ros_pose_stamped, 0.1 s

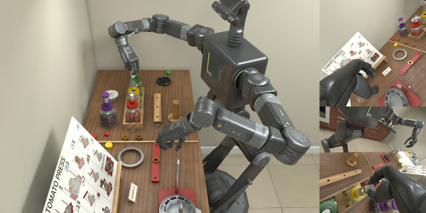R 370 -312 257, 0 0 -100, -27 96 0, 11, tips 15 33 124, 24 58 125, 6 61 125, -10 43 56, -22 42 51. L 417 330 333, 0 0 -100, -82 57 0, 26, tips 14 -26 124, 24 -67 125, 6 -67 125, -10 -40 66, -22 -39 60. Base. Camera 750 1089 1191, -28 -73 -63, -94 35 0
right_pose: {position: {x: 0.3704, y: -0.3124, z: 0.2571}, orientation: {x: -0.137, y: 0.991, z: 0.001, w: 0.002}}
right_gripper: {position: 0.0114}
right_thumb: {thumb_x: 0.0151, thumb_y: 0.0331, thumb_z: 0.1243}
right_index: {index_x: 0.0236, index_y: 0.0581, index_z: 0.1248}
right_middle: {middle_x: 0.0060, middle_y: 0.0610, middle_z: 0.1255}
right_ring: {ring_x: -0.0099, ring_y: 0.0427, ring_z: 0.0557}
right_little: {little_x: -0.0218, little_y: 0.0416, little_z: 0.0512}
left_pose: {position: {x: 0.4173, y: 0.3302, z: 0.3335}, orientation: {x: 0.465, y: -0.885, z: 0.002, w: 0.000}}
left_gripper: {position: 0.0257}
left_thumb: {thumb_x: 0.0144, thumb_y: -0.0264, thumb_z: 0.1242}
left_index: {index_x: 0.0237, index_y: -0.0669, index_z: 0.1254}
left_middle: {middle_x: 0.0062, middle_y: -0.0672, middle_z: 0.1252}
left_ring: {ring_x: -0.0102, ring_y: -0.0399, ring_z: 0.0659}
left_little: {little_x: -0.0216, little_y: -0.0387, little_z: 0.0595}
base: {forward: 0.0000, left: 0.0000, turn_left: 0.000}

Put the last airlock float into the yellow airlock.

right_pose: {position: {x: 0.3707, y: -0.3121, z: 0.2513}, orientation: {x: -0.144, y: 0.990, z: -0.001, w: 0.000}}
right_gripper: {position: 0.0000}
right_thumb: {thumb_x: 0.0160, thumb_y: 0.0432, thumb_z: 0.1213}
right_index: {index_x: 0.0226, index_y: 0.0542, index_z: 0.1235}
right_middle: {middle_x: 0.0059, middle_y: 0.0540, middle_z: 0.1225}
right_ring: {ring_x: -0.0101, ring_y: 0.0422, ring_z: 0.0559}
right_little: {little_x: -0.0212, little_y: 0.0407, little_z: 0.0520}
left_pose: {position: {x: 0.4177, y: 0.3300, z: 0.3334}, orientation: {x: 0.465, y: -0.885, z: 0.001, w: 0.001}}
left_gripper: {position: 0.0262}
left_thumb: {thumb_x: 0.0146, thumb_y: -0.0262, thumb_z: 0.1242}
left_index: {index_x: 0.0237, index_y: -0.0670, index_z: 0.1254}
left_middle: {middle_x: 0.0062, middle_y: -0.0671, middle_z: 0.1253}
left_ring: {ring_x: -0.0102, ring_y: -0.0398, ring_z: 0.0659}
left_little: {little_x: -0.0213, little_y: -0.0387, little_z: 0.0595}
base: {forward: 0.0000, left: 0.0001, turn_left: 0.000}
